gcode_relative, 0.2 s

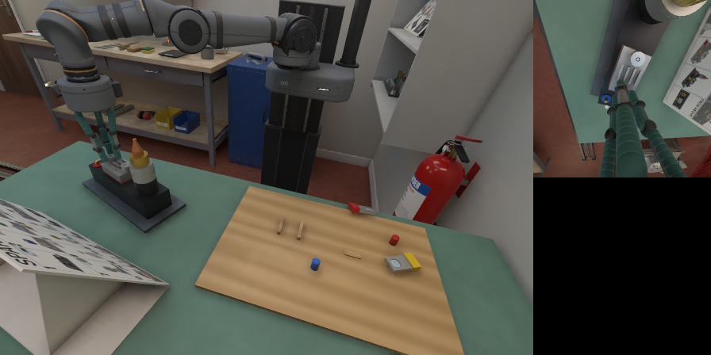R 549 -410 119, 0 0 -100, 72 69 0, 21. Base. Camera 1008 124 507, -78 -16 -60, -26 96 8

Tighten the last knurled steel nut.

G91 G1 X-0.5 Y-0.2 Z0.0 A0.0 B0.0 C-0.3 S12.9
